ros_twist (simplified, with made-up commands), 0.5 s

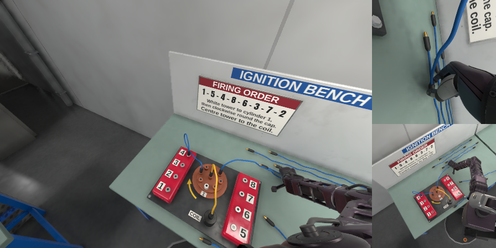R 320 -592 840, -16 -48 -86, 95 -31 0, 2, tips 12 29 104, 14 51 106, 5 36 57, -8 34 52, -17 33 47. Base. Camera 129 -22 1569, 68 -15 -72, -22 -98 0

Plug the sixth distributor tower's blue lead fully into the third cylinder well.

twist: {linear: {x: 0.000, y: 0.000, z: 0.000}, angular: {x: 0.00, y: 0.00, z: 0.00}}
gripper: {position: 0.000}
thumb: {thumb_x: 0.000, thumb_y: 0.000, thumb_z: 0.000}
index: {index_x: 0.000, index_y: 0.000, index_z: 0.000}
middle: {middle_x: 0.000, middle_y: 0.002, middle_z: -0.007}
ring: {ring_x: 0.000, ring_y: 0.002, ring_z: -0.007}
little: {little_x: 0.000, little_y: 0.002, little_z: -0.005}
cmd_vel: {linear: {x: 0.000, y: 0.000}, angular: {z: 0.000}}
